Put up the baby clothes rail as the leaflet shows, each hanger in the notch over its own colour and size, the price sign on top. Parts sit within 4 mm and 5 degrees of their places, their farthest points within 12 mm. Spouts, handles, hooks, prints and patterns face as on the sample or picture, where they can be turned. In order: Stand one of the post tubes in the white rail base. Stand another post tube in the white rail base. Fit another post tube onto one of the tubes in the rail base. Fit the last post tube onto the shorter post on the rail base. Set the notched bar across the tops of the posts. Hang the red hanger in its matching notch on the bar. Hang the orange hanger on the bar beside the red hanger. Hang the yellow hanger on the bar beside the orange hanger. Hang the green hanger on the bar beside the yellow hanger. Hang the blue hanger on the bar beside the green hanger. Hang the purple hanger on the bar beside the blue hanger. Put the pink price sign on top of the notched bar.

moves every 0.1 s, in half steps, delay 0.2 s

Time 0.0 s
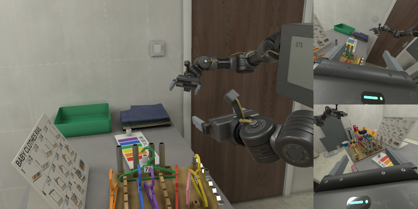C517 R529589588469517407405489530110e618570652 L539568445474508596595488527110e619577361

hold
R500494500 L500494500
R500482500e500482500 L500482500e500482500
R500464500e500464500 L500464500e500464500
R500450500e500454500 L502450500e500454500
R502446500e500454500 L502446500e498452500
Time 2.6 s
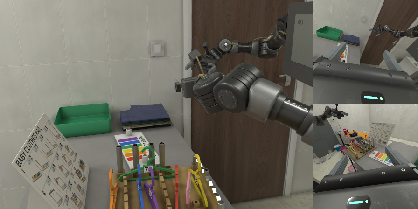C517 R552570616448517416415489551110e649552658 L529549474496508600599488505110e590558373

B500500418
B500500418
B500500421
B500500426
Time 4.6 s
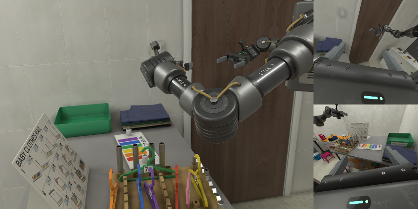C517 R587570652422517440438489578110e703552654 L516549527532508595595488470110e534558416

B525502567
B521501559
B517501546
R507498501 L504498500 B512501532
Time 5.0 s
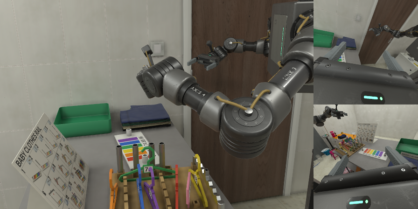C517 R549570638436517425423489563110e660552665 L505549502512508599599488489110e546558397

B506500517
L504498505
R506500504
hold
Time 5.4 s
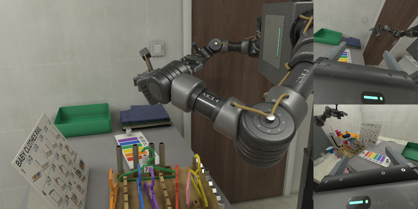C517 R535570631442517420418489557110e639552667 L502549492504508600599488497110e553558388

hold
hold
R491504486500500500460
R485510475500498500460
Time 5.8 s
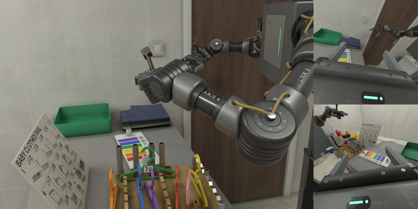C517 R536570632442517420419489557110e640552667 L502549492504508600599488497110e553558389

R479518463502498499460
R472522453501498497460
R462528435501496497470
R453534421501496497500
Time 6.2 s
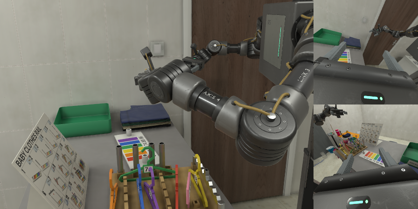C517 R531573624443518420418489556061e636554667 L502549492504508600599488497110e553558389

R450538411503496497500
R448540408503496497500e434556473
R448540408503496497500e430560466
R450540407503496497500e428558461
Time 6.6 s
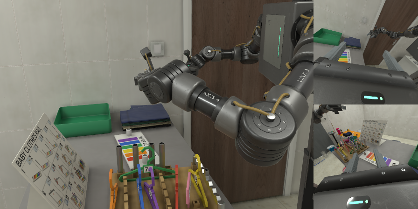C517 R522580609446520418416490553045e627559665 L502549492504508600599488497110e553558389

R452538406505496496500e429552458
R453538404504496494500e425550453
R455536403506496494500e425544451
R455534401506494494500
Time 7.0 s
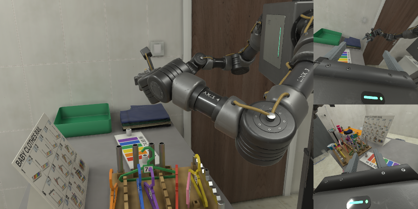C517 R512588590449523417414491550045e612571657 L502549492504508600599488497110e553558389

R455532403506494494500
R453532402508494491500
R453534404510494491500
R451534404511494490500
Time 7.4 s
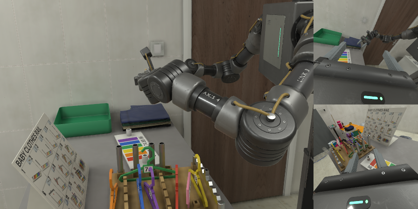C517 R502595569454529416412493546045e596580646 L502549492504508600599488497110e553558389

R454534406515494489500
R455534408517492488500
R458536406519492487500e413490421
R460536404520490489500e415486414
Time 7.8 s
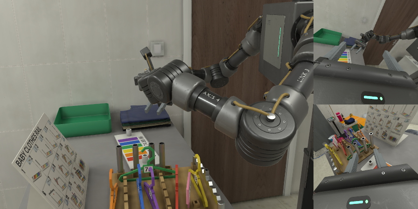C517 R492602549461540417409496541045e578582633 L502549492504508600599488497110e553558389

R463534403520490489500e418478411
R467532406520492489500
R472528416516492492500
R477522432515494493500
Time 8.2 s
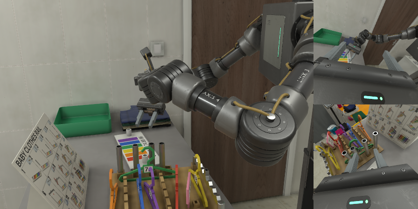C517 R484610529471553421406499534045e560579616 L502549492504508600599488497110e553558389

R485514454509496495500
R491508472506498498500
R496504489
R499502498
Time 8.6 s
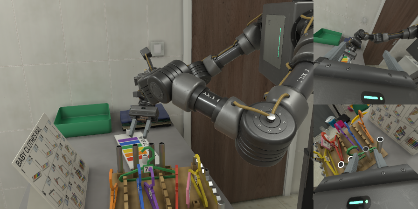C517 R480614516477561424405500530045e549573601 L502549492504508600599488497110e553558389

hold
hold
R499506498
R498518494
R497532484
